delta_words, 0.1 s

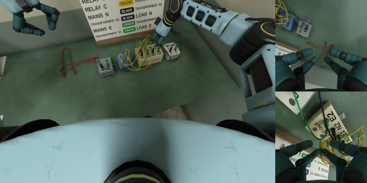R 103 456 518, -30 94 17, -39 4 -92, 33, tips 19 -24 109, 19 24 109, -19 9 129, -19 -9 129. L -329 267 348, 0 100 0, -74 0 -67, 32, tips 19 24 109, 19 -24 109, -19 -17 131, -19 17 131. Base. Head 0 68. Camera 593, 0 93 38, 100 0 0

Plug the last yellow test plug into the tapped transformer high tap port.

R down 3 near 1 tipnear 1 tipleft 1i500500500m500490495r500510495 L right 0 tipaway 0 close 1t500500500i500500500m500501500r500499500 B500500500 E500500
